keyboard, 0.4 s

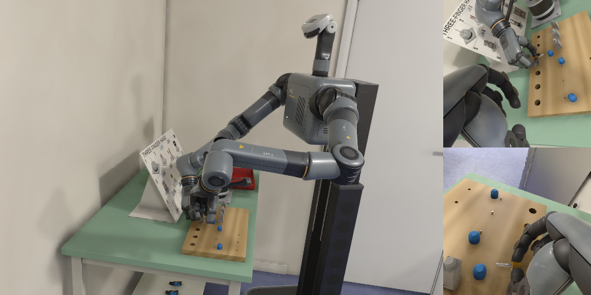R -26 642 1187, 37 93 2, -18 10 -98, 0, tips 17 33 107, 25 55 109, 6 44 69, -13 41 61. L -8 508 949, 0 100 0, 38 0 -93, 12, tips 18 -27 108, 26 -66 109, 6 -44 75, -13 -40 66. Base. Camera 679, 2 29 96, 100 -8 0

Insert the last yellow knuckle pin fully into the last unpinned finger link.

R> r12 L> x1
